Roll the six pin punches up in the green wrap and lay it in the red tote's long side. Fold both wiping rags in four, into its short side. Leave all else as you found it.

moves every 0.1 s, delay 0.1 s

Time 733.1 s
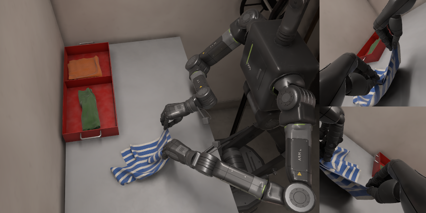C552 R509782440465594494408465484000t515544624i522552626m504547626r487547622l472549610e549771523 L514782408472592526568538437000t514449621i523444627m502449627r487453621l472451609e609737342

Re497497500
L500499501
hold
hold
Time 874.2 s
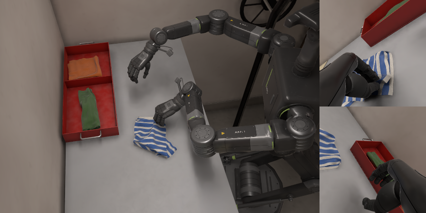C552 R476775509487598488427483434040t515519624i521574625m504575625r488574621l473577609e571730558 L500802466478597492591524533000t515461625i521447626m504447626r487453622l473452609e542746400

R501499499 L504499504500502500500 B503496509
L505499506500502500500 B503496511
L506499507500503500500 B504495513
L507499507500504500500 B505494516
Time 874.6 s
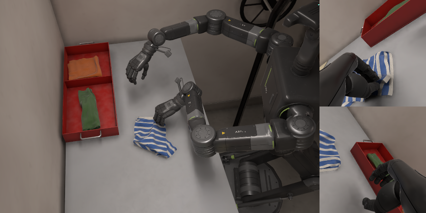C552 R474775506487598488429483432040t515519624i521574625m504575625r488574621l473577609e567730558 L500802466477597492591524533000t515461625i521447626m504447626r487453622l473452609e542746400

L507499508500504500500 B505493518
L508499509500504500500 B506492520
L509499510500504500500 B506492521
L509499511500505500500 B507492522
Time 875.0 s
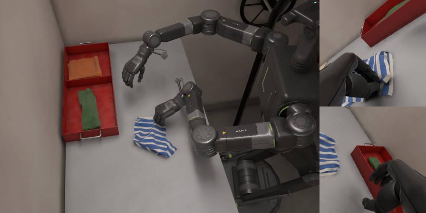C552 R469775501488598487433483428040t515519624i521574625m504575625r488574621l473577609e559730558 L500802466477597492591524533000t515461625i521447626m504447626r487453622l473452609e543746400

L510499511500505500500 B507491523
L510499511500505500500 B507491524
L510499512500505500500e499498506 B507491525
L510499512501505500500e499497506 B507491525
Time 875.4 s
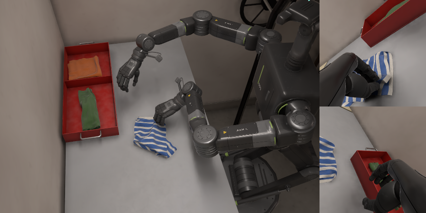C552 R463775494489598487438483423040t515519624i521574625m504575625r488574621l473577609e549730557 L500802466477597492591524533000t515461625i521447626m504447626r487453622l473452609e544746400

L510498512501505500500 B507491524
L509498512500505500500 B507491523
L509499511500505500500 B507491523
L508499510500504500500 B506492522
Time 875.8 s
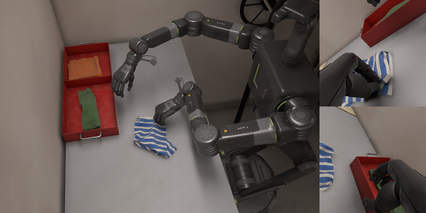C552 R458775486490598486444483419040t515519624i521574625m504575625r488574621l473577609e539730555 L500802466477597492591524533000t515461625i521447626m504447626r487453622l473452609e545746401

L508499509500504500500 B506492520
L509499509500504500500 B506493519
L508499508500504500500 B505493517
L506499507500503500500 B504495515
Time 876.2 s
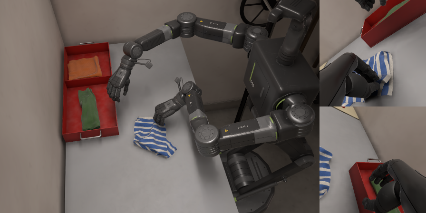C552 R454775479491598485448483416040t515519624i521574625m504575625r488574621l473577609e531730552 L500802466478597492591524533000t515461625i521447626m504447626r487453622l473452609e546746401

L506499505500503500500 B504495513
L505499504 B503496510
L504499503 B502497507
L503499503500501500500 B501498505
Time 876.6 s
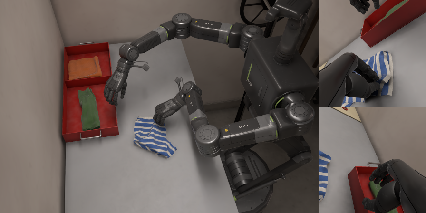C552 R452775475491598485451483414040t515519624i521574625m504575625r488574621l473577609e527730551 L500802466478597492591524533000t515461625i521447626m504447626r487453622l473452609e546747401

hold
hold
hold
R513507495502498499500t500502500i500499500m500499500r500499500l500499500
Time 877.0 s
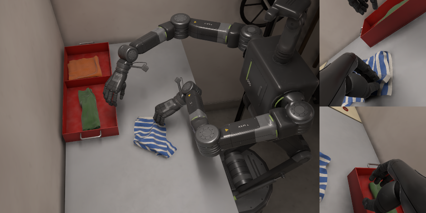C552 R452775474491598485452483414040t515519624i521574625m504575625r488574621l473577609e526730551 L500802466478597492591524533000t515461625i521447626m504447626r487453622l473452609e546747401

R524516491504495498500t500504500i500498500l500498500
R529523489505494498500t501514497i500493499m500497499
R527522490504495498500t500504500i500498500m500499500r500499500
R522520492503496498500t500497500i500501500m500499500
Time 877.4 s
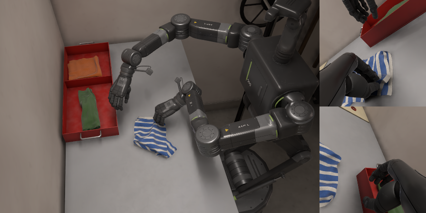C552 R460782471494599490457488411029t516527623i521570625m504573625r488573621l473575609e527732552 L500802466478597492591524533000t515461625i521447626m504447626r487453622l473452609e546747401

R518519494503497499500
R514519496503497499500
R514519496502497499500
R513519496502497499500e500504498
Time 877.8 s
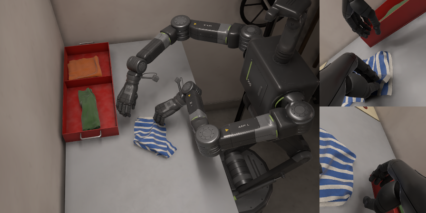C552 R467790469497600493461492408036t515521624i521572625m504572625r488573621l473575609e528735552 L500802466478597492591524533000t515461625i521447626m504447626r487453622l473452609e546747401

R513519496502498499500
R512518495502498499500
R512518496502498499500
R508511497
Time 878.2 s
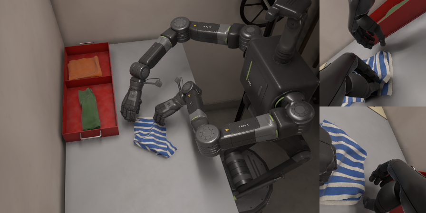C552 R472799468499600496464496407036t515521624i521573625m504572625r488573621l473575609e527737551 L500802466478597492591524533000t515461625i521447626m504447626r487453622l473452609e546747401

R504504499501499500500
hold
R501498499
hold
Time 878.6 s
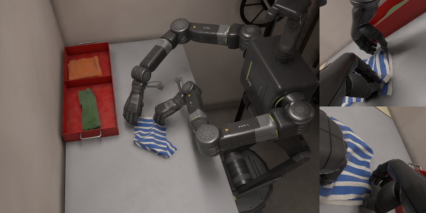C552 R473801467499600497465497406036t515521624i521573625m504572625r488573621l473575609e527737551 L500802466478597492591524533000t515461625i521447626m504447626r487453622l473452609e546747401

hold
hold
R501498499
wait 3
R501502499
R502505499
R502508500
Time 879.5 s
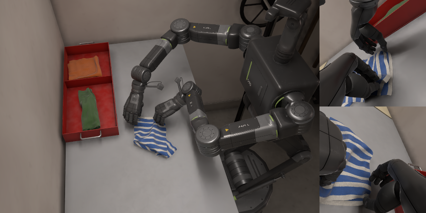C552 R473801467499600497465497406036t515521624i521573625m504572625r488573621l473575609e527738551 L500802466478597492591524533000t515461625i521447626m504447626r487453622l473452609e546747401

R502508500
R502508500
R503507499
Rt500504500i500498500r500496500l500496500
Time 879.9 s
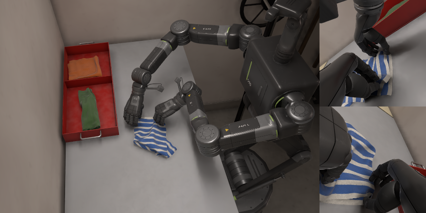C552 R473805467499600497465497406036t515521624i521573625m504572625r488573621l473575609e528740550 L500802466478597492591524533000t515461625i521447626m504447626r487453622l473452609e546747401

Rt501510499i500495500m500498500r500495500l500495500
Rt501517497i500492499m500496500
Rt501513497m500496499r500497500l500497500
Rt500505499m500496499r500496500l500496500
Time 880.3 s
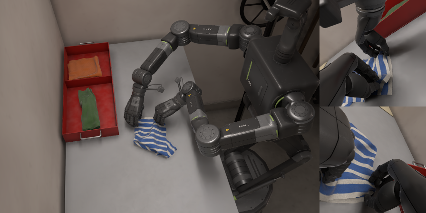C552 R473806467499600497465497406020t516533622i521567625m504570625r488568621l472570609e528740550 L500802466478597492591524533000t515461625i521447626m504447626r487453622l473452609e546747401

Rt500498501m500497500r500496500l500496500
Rt500501500i500497499
R501499499t501515495i499490498m500494499r500497500l500497500
Rt503529487i499483495m500490497
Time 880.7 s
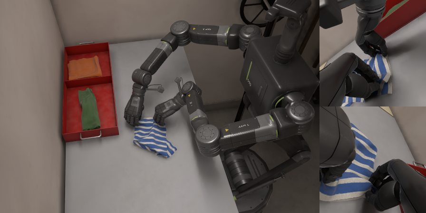C552 R474806467499600497465497406014t516535622i521564624m504566625r488564621l472566609e528740550 L500802466478597492591524533000t515461625i521447626m504447626r487453622l473452609e546747401

R500499498499500501500t504528485i499483494m500490496r500498500l500497500
R500499497t504523488i500484494m500491497r500497500l500497500
Ri500483493r500496500l500496500
R501499497t504522488i499482493m500492498
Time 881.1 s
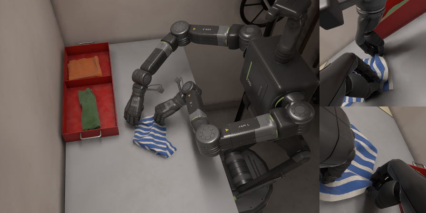C552 R473806466498600496465495406000t516546619i521560624m504560623r488561621l472562609e528740550 L500802466478597492591524533000t515461625i521447626m504447626r487453622l473452609e546747401

R501499497499500500500t504523487i498480492m500491497r500497500l500497500
Rr500497500
R500499498t504524487i500479492m501491497l500498500
R500499498t505525486m501491497r500498500l500498500
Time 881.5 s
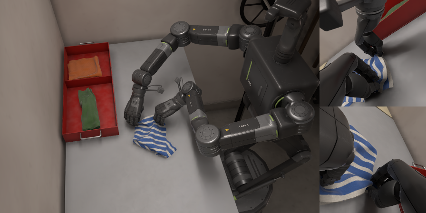C552 R473806466498600495465495407000t515546619i519560624m503558624r488557621l472559609e528741550 L500802466478597492591524533000t515461625i521447626m504447626r487453622l473452609e546747401

R500499497499500501500i501478492r500498500l500498500
Rt505526485i501477491m501490496l500498500
R501500498r500498500l500498500
R501500498t504527484m500488495r500498500l500498500
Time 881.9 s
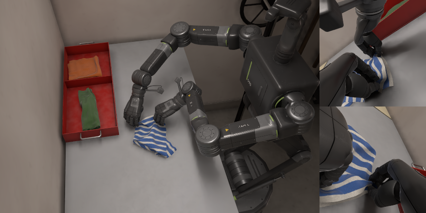C552 R473806465498600494465493407000t515548619i527554624m505558625r488555621l472557609e528741550 L500802466478597492591524533000t515461625i521447626m504447626r487453622l473452609e546747401

Ri492486493r500498500l500498500
Rm500487495r500498500
Ri492485493l500499500
Rt506525485
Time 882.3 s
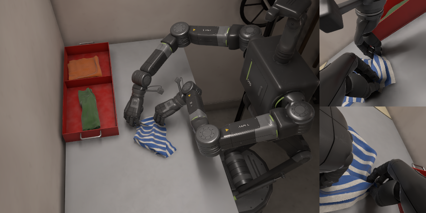C552 R473806465498600494465493407000t514549619i526553624m503559625r488552621l472554609e528741549 L500802466478597492591524533000t515461625i521447626m504447626r487453622l473452609e546747401

Ri494483492
Rr500499500l501499500
Rt507526485m502486494
Rl500499500
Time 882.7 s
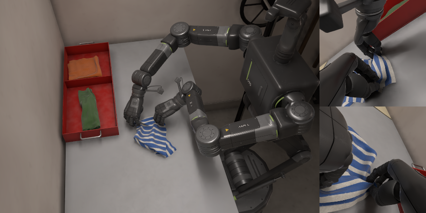C552 R472806465497600494465493407000t514549620i528552624m504559626r488551621l473553609e528741549 L500802466478597492591524533000t515461625i521447626m504447626r487453622l473452609e546747401

Rt506526484i492485493l500499500
Rt506526484r500499500
Ri493483492m501485494l500499500
Rt507526484i495481491m501484493
hold
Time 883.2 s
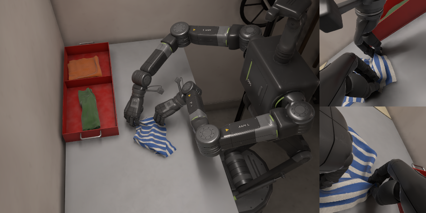C552 R473806465497600494465493407000t511550619i521554625m503560627r488550621l472552610e528741549 L500802466478597492591524533000t516461625i521447626m504447626r487453622l473452609e546747401

Ri499480490
Rl500499500
Rt509527484r500499500
hold
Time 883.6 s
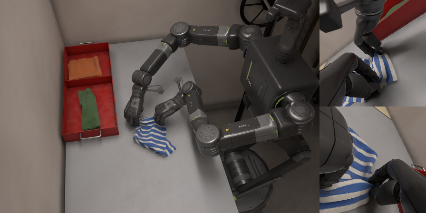C552 R473806465497600494465493407000t510550620i521553625m502560627r488550621l472551610e528741549 L500802466478597492591524533000t516461625i521447626m504447626r487453622l473452609e546747401

Ri498480490
Rt509525485i498481491m502485493r500501500l500501500
R501500501t507510494i499492495m502492495r499508501l499506500
Rt505486503i499509500m501506499r499518501l499514501
R502500502t504472505i499518501m501511499r500520500l501518500
R502499502501500500500t505469505i499520501m501510499l500514500
